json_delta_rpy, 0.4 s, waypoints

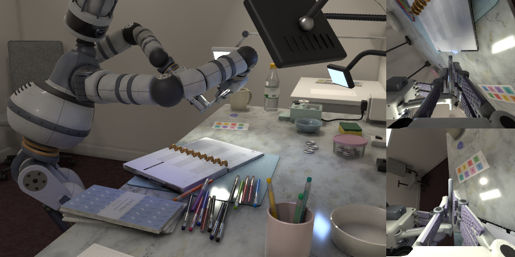R 482 -266 159, 7 76 -64, 48 -59 -65, 8. L 417 -267 133, 48 -59 -65, 7 76 -65, 10. Camera -156 -1405 432, 41 87 -29, 91 -42 0

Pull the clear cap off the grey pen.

{"right": {"position": {"x": 0.1, "y": 0.3, "z": -0.1}, "grip": 0.00}, "left": {"position": {"x": -57.4, "y": -17.6, "z": -26.2}, "rotation": {"roll": -0.2, "pitch": -0.2, "yaw": 0.1}, "grip": 0.00}}
